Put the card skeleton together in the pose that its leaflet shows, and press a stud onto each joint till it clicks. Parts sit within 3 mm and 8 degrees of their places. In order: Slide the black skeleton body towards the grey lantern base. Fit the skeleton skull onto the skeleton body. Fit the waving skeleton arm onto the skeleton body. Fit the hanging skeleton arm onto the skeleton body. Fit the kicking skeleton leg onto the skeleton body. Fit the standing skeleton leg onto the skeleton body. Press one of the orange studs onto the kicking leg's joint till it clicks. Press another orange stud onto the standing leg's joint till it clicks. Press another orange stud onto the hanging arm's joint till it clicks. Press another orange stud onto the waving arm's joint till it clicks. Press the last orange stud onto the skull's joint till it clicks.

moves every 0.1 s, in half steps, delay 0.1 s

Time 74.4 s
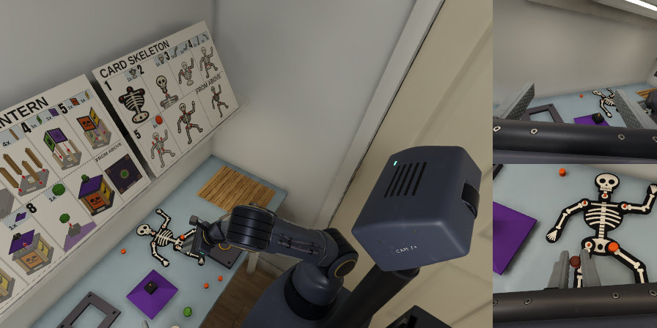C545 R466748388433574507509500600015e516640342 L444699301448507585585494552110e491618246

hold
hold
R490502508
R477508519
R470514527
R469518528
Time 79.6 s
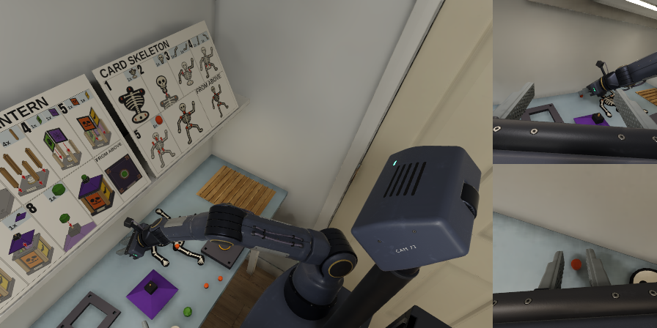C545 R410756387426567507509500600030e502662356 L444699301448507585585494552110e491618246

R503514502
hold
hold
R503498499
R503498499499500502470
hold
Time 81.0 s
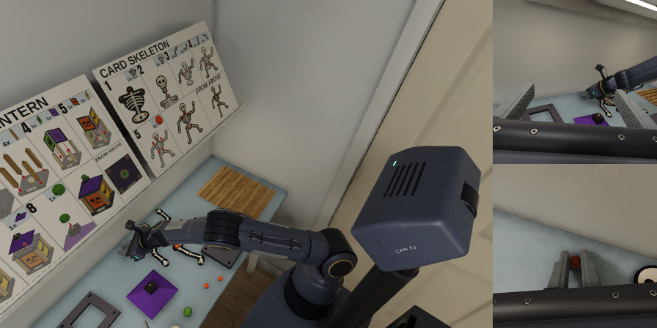C545 R410758387426567507509500600015e502663354 L444699301448507585585494552110e491618246

R550460497500516500500
R575468498500524500500
R583474498500526500500
R574480500501524498500
R562486502501520498500
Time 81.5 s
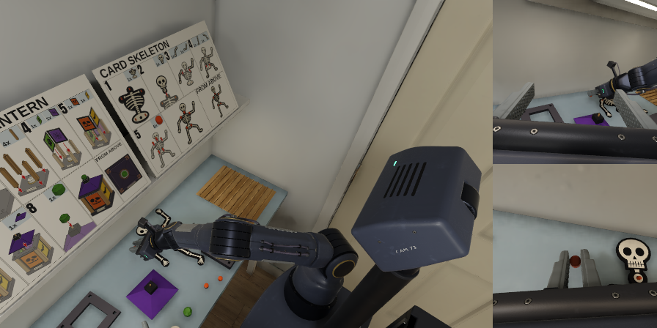C545 R426750387428567519526501597015e508653337 L445699301448507585585494552110e491618246

R544490500500514500500
R523496500500508500500
hold
hold
hold
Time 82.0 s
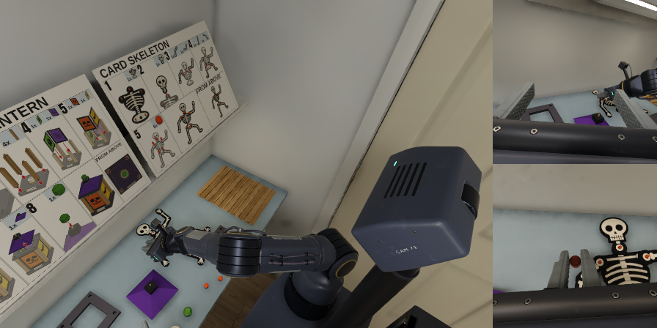C545 R433748387431567526535500594015e511652332 L444699301448507585585494552110e491618246

R505502515
R508506533
R511512544
R511518544e483524518
R508522530e484530507
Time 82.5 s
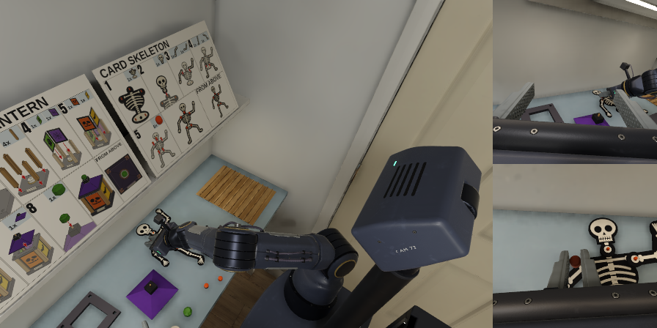C545 R435751395431567525535500594015e508655337 L445699301448507585585494552110e491618246

R503522514e487528502
R502518504e491520499
R502514504e494514499
R503514502e495516497
R503514499e495516497
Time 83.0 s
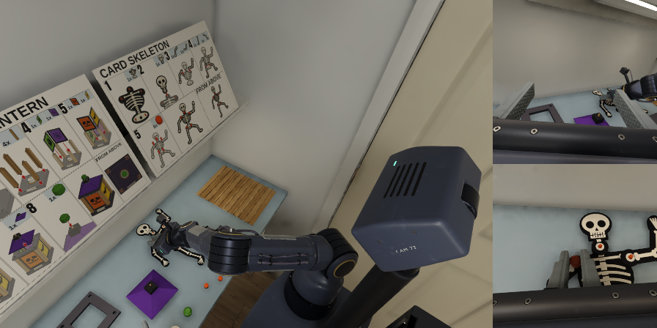C545 R435756397430567525535500594015e505660337 L444699301448507585585494552110e491618246

R503512499e495514497
R503516499e494516499
R503518499e495510504
Re497506505
R503510499499500497500
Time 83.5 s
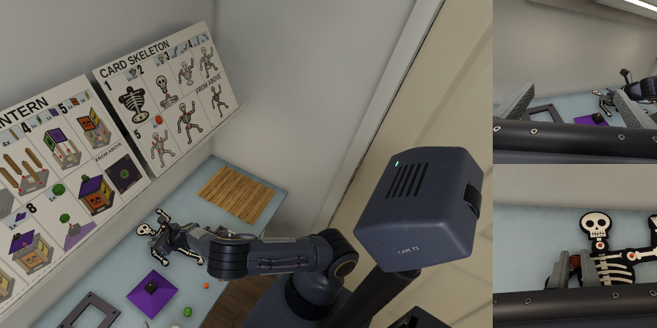C545 R435756397429566526535500594015e505662335 L445699301448507585585494552110e491618246

R503506499
R503504499
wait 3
R502498501500500500500
hold
hold
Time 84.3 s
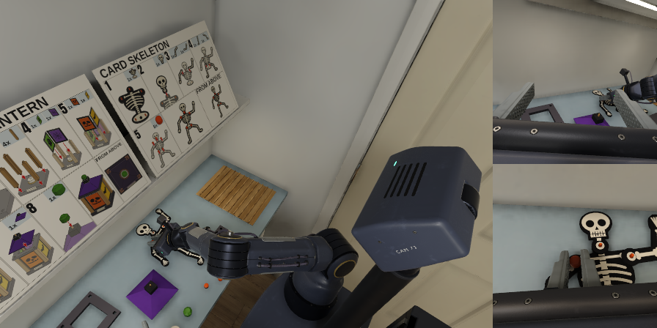C545 R435756397430567526535500594015e505661336 L444699301448507585585494552110e491618246

hold
R503498499500500500515
hold
hold
hold
hold
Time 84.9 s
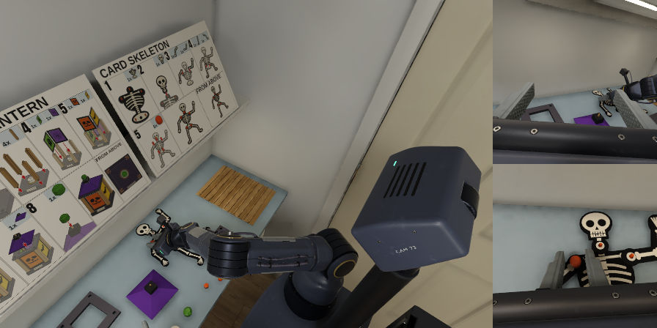C545 R435756397430567526535500594030e505661336 L444699301448507585585494552110e491618246

hold
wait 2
R510482494500496500500
R520466486498490499500
R537460473499480497500
R554462460499470497500
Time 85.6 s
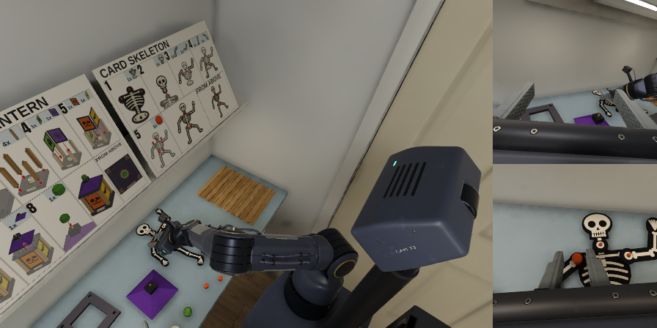C545 R439751394429567520527500596030e508654336 L444699301448507585585494552110e491618246

R564470452499462497500
R567480449499460497500e520468498
R568488448499462497500e516478496
R570492449499462497500e512480500
R570496449499460497500e509484505
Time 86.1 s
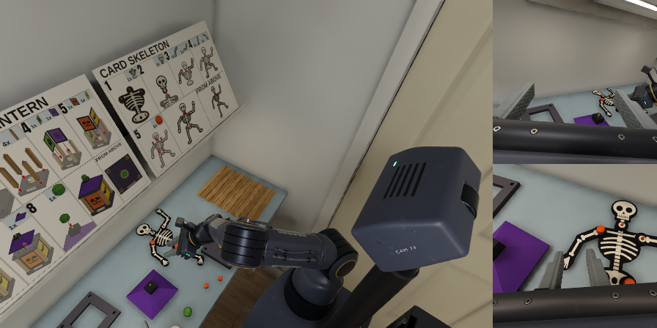C545 R457746381428569495493500600030e514645335 L445699301448507585585494552110e491618246

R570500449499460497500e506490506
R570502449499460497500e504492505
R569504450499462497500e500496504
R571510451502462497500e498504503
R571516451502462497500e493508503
